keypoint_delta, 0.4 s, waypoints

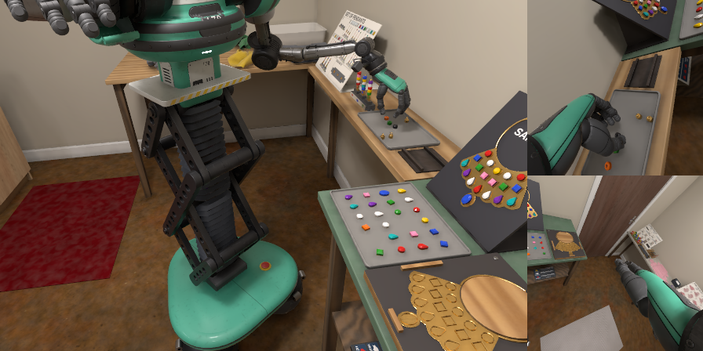R -226 71 418, 0 100 0, 70 0 -72, 30, tips 55 104 74, 27 143 97, 5 153 102, -18 145 97, -40 123 85. L 390 458 1047, 6 100 5, -82 2 58, 27, tips 15 -25 125, 21 -67 126, 4 -67 126, -12 -68 121, -28 -69 109. Base. Camera 1334, -2 55 84, 100 4 0

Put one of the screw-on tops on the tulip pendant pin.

R500500500503501497496500504t500500500i500500500m500500499r500500500l500500500 L508528467490500481486501495t500497499i500501499m500502499r500502500l500501500 B500500500
